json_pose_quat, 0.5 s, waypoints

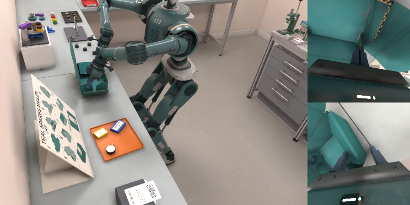R 428 -107 54, 35 13 -93, -39 -88 -27, 68. L 518 103 58, 47 3 -88, 2 100 4, 2. Base. Camera 641 1271 915, -32 -70 -64, -93 35 8
{"right": {"position": [0.428, -0.107, 0.054], "rotation": [0.106, -0.956, 0.222, -0.161], "gripper": 0.068}, "left": {"position": [0.518, 0.103, 0.058], "rotation": [0.244, 0.013, 0.970, 0.019], "gripper": 0.002}, "base": [0.000, 0.000, 0.000]}

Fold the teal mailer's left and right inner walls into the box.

{"right": {"position": [0.443, -0.100, 0.055], "rotation": [0.035, -0.976, 0.042, -0.213], "gripper": 0.045}, "left": {"position": [0.518, 0.105, 0.055], "rotation": [0.238, 0.020, 0.970, 0.037], "gripper": 0.000}}
